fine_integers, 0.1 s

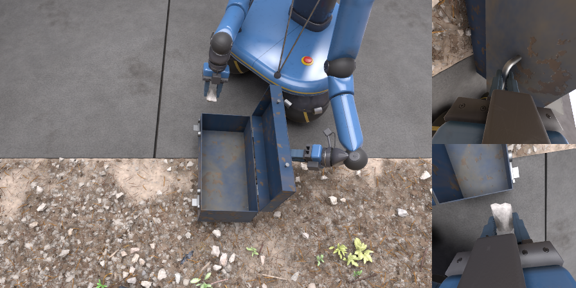R 422 -46 205, 25 3 -97, 70 -69 16, 38. L 433 339 211, 44 -81 -40, 29 -29 91, 12. Camera 1003 542 1267, -35 -34 -87, -70 71 1
42219,-4604,20453,28033,11978,3827,3767,43285,33859,21086,18932,5971,2457,1178

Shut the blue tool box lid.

43930,-599,20327,28065,12014,3864,2824,43316,33754,19871,19027,6055,2331,2980
